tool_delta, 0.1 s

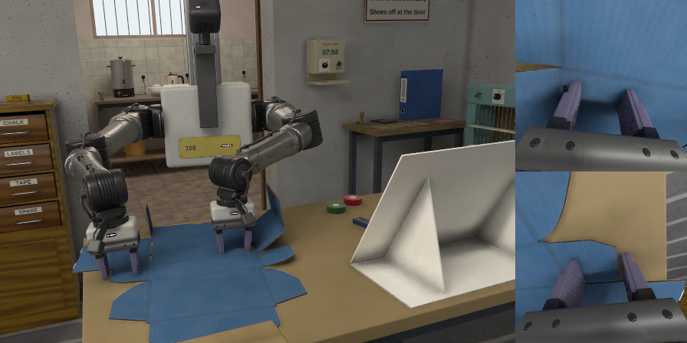R -300 416 870, 7 100 1, -98 7 -18, 50. L -68 416 975, 0 100 0, -98 0 -19, 51. Base. Camera 431, -1 24 97, 100 3 0

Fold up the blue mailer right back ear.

R499493502500500500499 L499501511500500500500
